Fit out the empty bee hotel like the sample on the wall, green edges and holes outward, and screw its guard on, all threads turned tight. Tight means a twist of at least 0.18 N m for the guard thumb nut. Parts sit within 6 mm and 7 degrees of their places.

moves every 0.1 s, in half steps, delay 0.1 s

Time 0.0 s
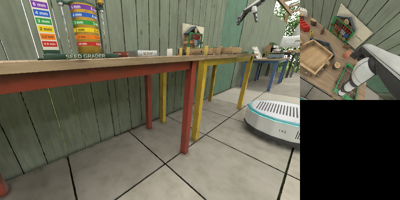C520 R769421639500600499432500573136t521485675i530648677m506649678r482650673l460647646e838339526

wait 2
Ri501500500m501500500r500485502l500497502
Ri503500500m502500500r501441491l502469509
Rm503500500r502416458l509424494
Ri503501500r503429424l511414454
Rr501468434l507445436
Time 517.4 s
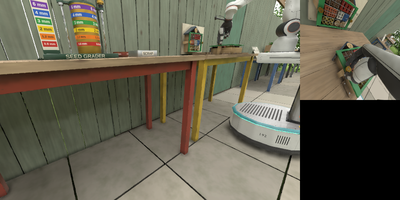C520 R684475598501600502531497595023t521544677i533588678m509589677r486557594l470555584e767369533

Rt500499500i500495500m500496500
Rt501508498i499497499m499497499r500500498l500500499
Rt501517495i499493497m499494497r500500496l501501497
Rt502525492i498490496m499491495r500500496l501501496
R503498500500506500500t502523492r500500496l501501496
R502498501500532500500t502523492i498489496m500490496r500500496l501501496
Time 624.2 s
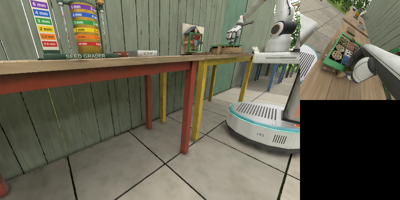C520 R740473637496600498411495455018t522546676i533584678m509587678r486557590l470556581e772373562

R501498496502582501500t501512497r500500496
R501498496503592500500t501514497i499493498m500493498r500501496l500501497
R501498496503592500500t501515496i499492498m500493497r500501496l500501497
R498498496503588500500t501516496m500492497r500501496l500501497
R498498496503576500500r500501496l500501497
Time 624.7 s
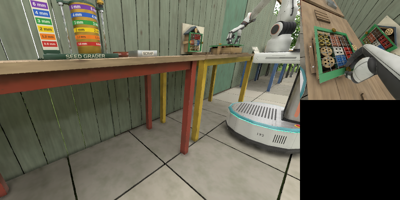C520 R740473637496600499403497525017t521547676i534584678m509587678r486557585l470558576e773368541

R500498497504564498500i498492497l500501497
R500500497504556498500r499502498l500501498
R500500497503552500500
R500500497503544500500
R500500497502536497500t502515495m499491496r500502499
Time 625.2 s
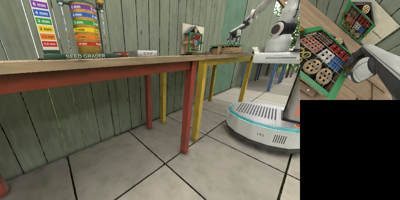C520 R739473637497600501435498576017t521547676i534584678m509587678r486559580l469559573e773369520

R501500498501534498500
R501500498501534498500
R500500497501532498500
R500500497501530498500
R500500497501530498500
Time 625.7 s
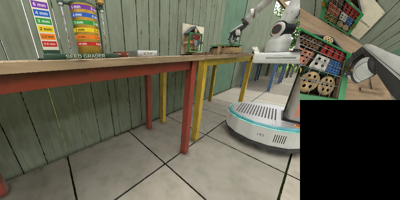C520 R739474637499600502463498593016t522548676i534585678m508587678r486561580l469559572e776370513

R498500499501532498500
R500500500500532497500
R501500498500532497500
R501500498500534497500
R501500498500534497500
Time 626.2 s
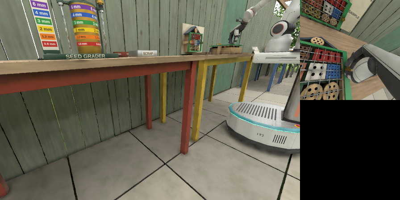C520 R739474637500600502491498600016t522548676i534585678m508587678r486561580l469559572e780371513

R500500500500536497500
R500500500500548500500t500514496i498490497
R500500500500562500500
R500498500500572497500
R500500500498584496500
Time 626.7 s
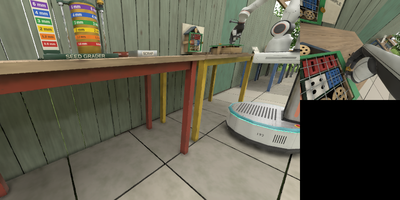C520 R739474637501600502534498594016t522548676i534585678m508587678r486561580l469559572e780369521

R500500500498592496500
R500500500498596499500
R500500500498594499500
R502500501497596498500
R502500501497594498500
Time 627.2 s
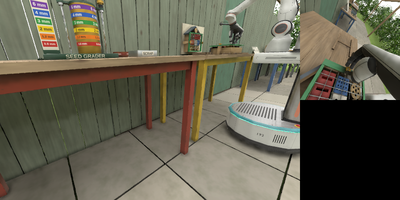C520 R739473637503600500593497536016t521548676i533584678m508586677r486561580l469559572e765369544

R503500500497594500500
R503502500497596500500
R503502500497596500500t500513496i499492497m500494497
R504500498497592500500t500510497i499493498m500495498r499500500
R504500498499586502500
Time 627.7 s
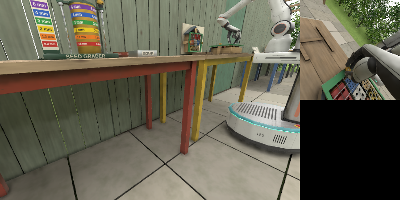C520 R739473638503600497586496449015t521548676i534584678m508585677r486561580l469559572e754377567

R502500497499572502500i498494498r500500501l501500501
R502500497499540502500
R500500497499512502500
hold
hold
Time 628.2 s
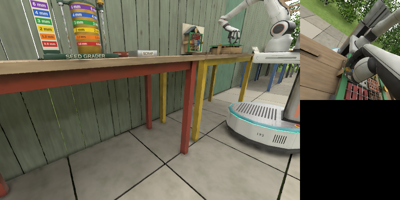C520 R739473638501600495550495413016t521547676i533584678m508585677r486561581l469559573e755381576

Rt500507498i499496499m500497499
Rt500502500i500499500m500499500
Rt500499500i500501500m500501500
Rt500499500i500501500m500501500
Rt500498500i500502500m500502500
Rt500498500i500502500m500503500
Rt500494500i500508500m500506500r500499502l500499502
Rt500495500i500508499r500497505l501497504
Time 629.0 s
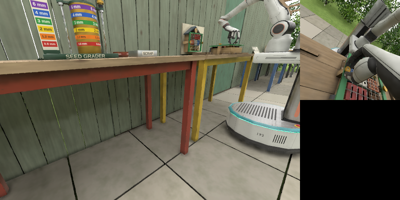C520 R739473638501600495550495414023t521544676i534587678m508589677r486561581l469559573e755381576

Ri500506500r500496506l501496505
Ri500501500r500496506l501497505
R501498498500488500500r500498505l500500507
R501498498500458500500l500501505
R500498497502426501500r500500503l500501504
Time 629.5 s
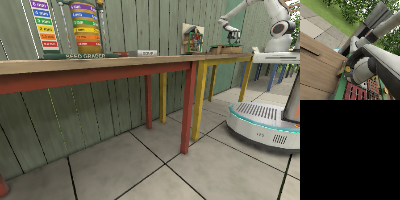C520 R739473638501600495557495418033t521539676i534594678m508593677r486556590l469555582e755380575

R499496494502406501500r500501502
R499494494503396500500r500501502
R498496496503396500500r500501502
R498498496503396500500
R501498496503392500500
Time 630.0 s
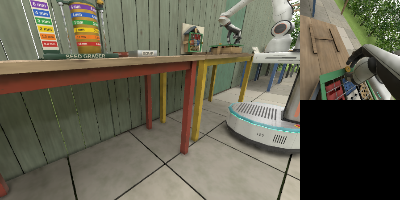C520 R739474637502600498600497493033t521539676i534593678m508593677r486557593l469556584e756373558

R502496494503394500500
R502496494503396500500
R501498496503400502500
R502498497503406502500
R502498497503410502500
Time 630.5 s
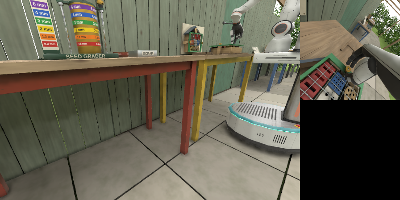C520 R739474636502600501561498579033t521539676i534593678m508593677r486557593l469556585e774368532

R502498497503426502500
R504496498503446502500
R501496498502458501500
R501498498502462501500
R503500500500462503500
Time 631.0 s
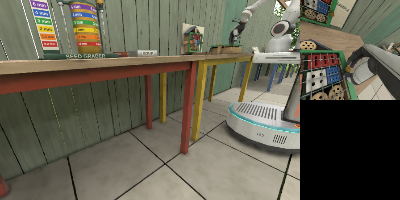C520 R739473636500600502508498600033t521539676i534593678m508593677r486557593l469556585e781370515

R503498500500464503500
R502498501502468501500
R502498501502470501500
R502500501500472503500
R502500501500472503500
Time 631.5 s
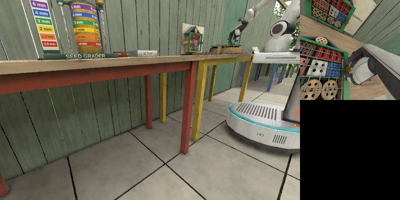C520 R739473636498600503476497597033t521539676i534593678m508593677r486557593l469556585e779371512

R503500500500472500500
R503498500500470500500
R502498501499470502500
R502500501500468503500
R502502501500462500500
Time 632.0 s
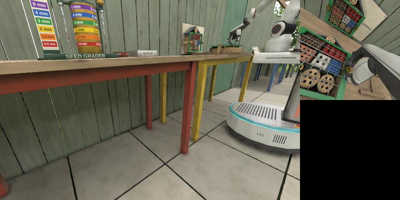C520 R739473636497600502451496587033t521539676i534593678m508593677r486557593l469556585e775370514

R502500501500456500500
R502498501499454502500
R502500501499452502500
R502500501500440500500
R502502501500428500500
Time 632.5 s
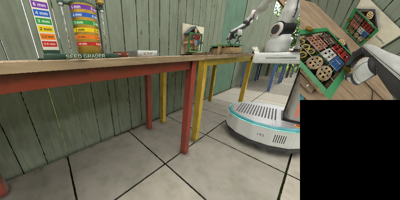C520 R739473637496600502419495558033t521539676i534593678m508593677r486557593l469556585e772368525

R502502501497416500500
R502504501497406500500
R503504502498402499500
R502506501497406498500
R502504501496422499500
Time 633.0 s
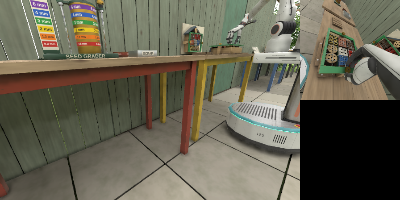C520 R739473637494600501402495479033t521539676i534593678m508593677r486557593l469556585e773370551

R503504500496458499500
R501502498
hold
hold
Rt501504500i500496500m500497500
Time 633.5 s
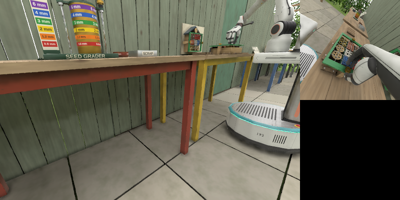C520 R739473637495600498412494454033t521539676i534593678m508593677r486557593l469556585e772373563

Rt501505500i500495500m500496500
R503498500i500495500
Rt500504500i500495500m500496500
Rt500504500i500495500m500496500
Rt500504500i500495500m500496500
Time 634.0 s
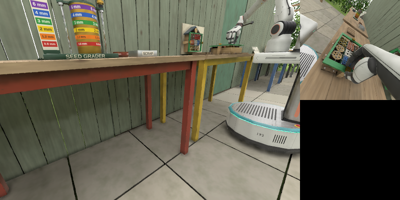C520 R740473638495600498412494454021t522545677i534587678m508588678r486557593l469556585e772373563

Rt500499500i500495500m500501500
Rt500505498i499498499m500498499
Rt501513496i499495498m500495498r500501496l501500497
R501500498t501516495i498494497m500493497r500500496l501501496
R500500497500510500500t501513497i499495498m500495498r500500496
R500500497501540498500i499495498r500500496l501501496
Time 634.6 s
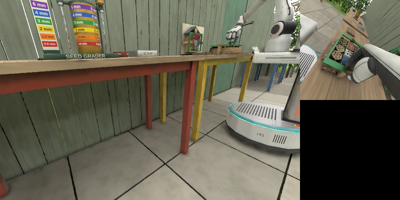C520 R740473637495600498412494454017t521547676i534584678m509587677r486557590l470556582e772373563

R501498496501572498500r499500496
R501498496503588500500t502514496i499493498m500494498r499501496l500501497
R501500496503596500500t502516495i499492498m500492497r500501496l500501497
R499500494503592500500t502517495r500501496l500501497
R498500496504584501500i498492497r500501496l500501497
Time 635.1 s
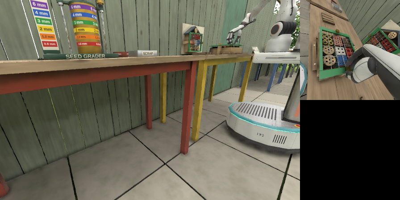C520 R740473637496600499401496516017t521547676i534584678m509587677r486558585l470558577e773368544

R500500497506572499500l500501497
R500500497504560498500r499502498l500501497
R500500497504552498500
R500500497504548498500
R500500497503542500500t503516495m499491497r500502499
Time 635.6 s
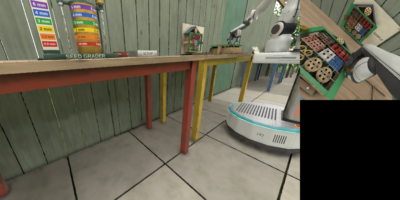C520 R740474637497600502431497572016t521548676i534584678m509587677r486559580l469560572e773369521

R501500498501536498500
R501500498501532498500
R500500500501532498500
R500500500501530498500
R501500498501528498500
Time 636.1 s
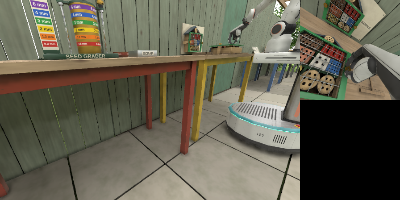C520 R740474637499600503460497592016t522548676i534585678m508587678r486561580l469560572e776370513

R501500498501528498500
R500500500501528498500
R498500499500530497500
R500500500498534499500
R500502500500536500500
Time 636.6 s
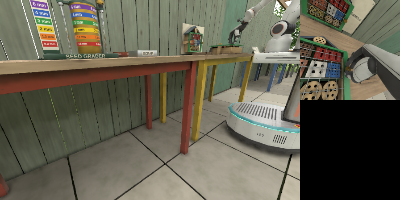C520 R739474636500600503483497598016t522548676i534585678m508587678r486561580l469560572e780371512

R501500498501536498500t500515495i498490497m500491496
R500500500501538498500
R500502500500550497500
R500500500500566497500
R502500501500580497500
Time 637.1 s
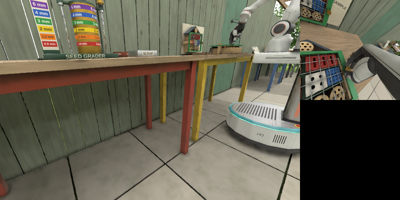C520 R739474636502600503524497597016t522548676i534585678m508587677r486561580l469560572e781370518

R500502503498590499500
R500502503498596499500
R502504501498590499500t503512497i499495498m500495498
R503506500497576498500t504505499i499500500m500498499r500500501l501499502
R501510498497542498500t502500501i500502501m500499500r500499503l501499503
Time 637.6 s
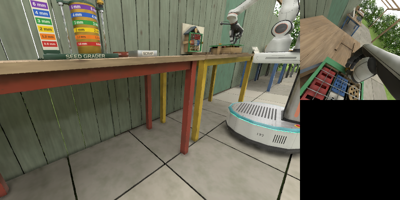C520 R739473637504600501587495549005t520555674i533578676m508584677r486561580l469560572e767368540

Rt502499501l501499503
Rt502500500m500498499l501499502
Rt502501500i500499500
Ri500501500r500499501
Rt502495501i500505501m500501500r500499503l501499502
Rt502487503i501511502m500507501r500498506l500499505
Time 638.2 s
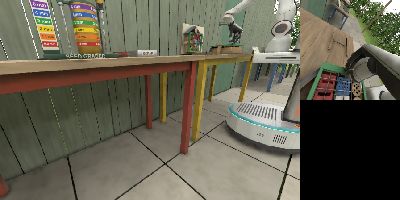C520 R739473637506600500595495532003t520557673i533579676m508584677r486559583l470558575e763369546

Rt501483503i501514502m500509501l500499504
Rt501481504i501512501
Rt502479504i500505500r500500503l500500502
Rt502477505r500500503l500500502
Rt502476505r500500503l500500502
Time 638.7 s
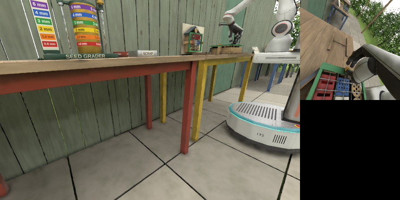C520 R740473637506600499595495532026t521546675i534594678m509593678r486558590l469556581e763369546

Rt500495501r500500503l501500502
Rt500505499r500499502l501500502
Rt499508499
Rt499506499l500499501
Rl500499501
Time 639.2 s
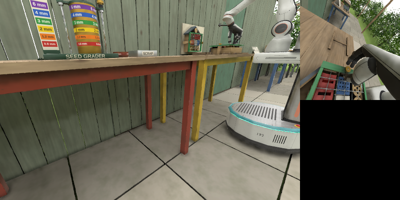C520 R739474637506600499595495532035t521537677i534594678m509593678r486557594l470556583e762369547

R501498498499492502500
R503498500500464503500t500501500
R503500500500434503500
R502498497502416504500
R503498495502410504500
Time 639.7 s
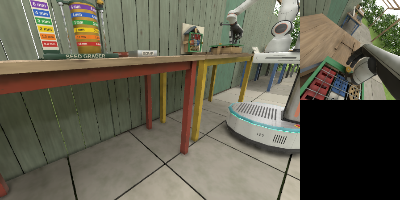C520 R739474637504600500579497561033t521539677i534594678m509593678r486557594l469555584e768368539

R503500495502414504500
R502500497502430504500
R501498498502462504500
hold
hold
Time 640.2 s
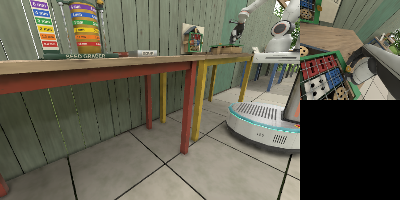C520 R740475637500600502532498595033t521539677i534594678m509593678r486557594l469555584e780369520

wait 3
R502500501
hold
hold
R500500500t500501500
Rt500505500i500496500m500496500
R497500500
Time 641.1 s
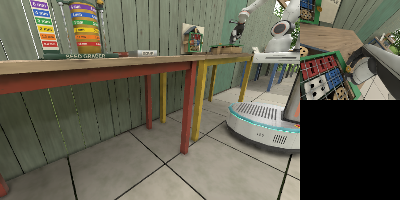C520 R740475637500600502532498595033t521540677i534594678m509593678r486557594l469555584e780369520

Rt500504500i500496500m500496500
R500500500t500504500i500496500m500496500
Rt500504500i500496500m500496500
Rt500501500i500495500m500496500
Rt500499500i500495500m500501500
